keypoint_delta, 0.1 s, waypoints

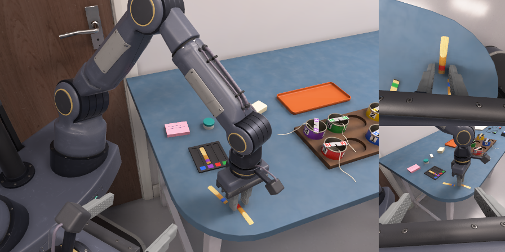R -81 431 273, 45 41 80, 88 -2 -48, 110. L 121 647 450, 2 100 -2, -86 0 -50, 24. Camera 1466, 0 66 75, 100 0 0

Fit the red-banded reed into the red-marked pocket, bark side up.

R499500501501500500501499500 L499500497501501501501501499
